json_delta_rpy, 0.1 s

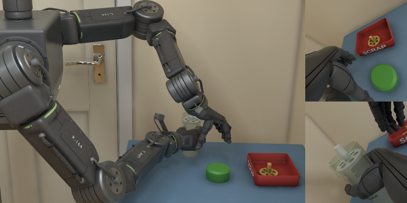R 494 242 897, 17 97 -16, 98 -17 1, 25, tips 13 16 103, 18 56 104, 4 51 104, -10 59 101, -20 68 91. L 535 102 915, 1 0 -100, -92 -40 -1, 81, tips 12 10 103, 18 -88 104, 3 -88 105, -11 -89 102, -23 -86 87. Base. Camera 287 -1091 1466, 6 94 -34, 100 -6 1

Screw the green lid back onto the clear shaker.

{"right": {"grip": 0.12}, "left": {"position": {"x": 2.2, "y": -5.0, "z": -9.7}, "rotation": {"roll": -0.1, "pitch": 0.2, "yaw": 2.2}}}
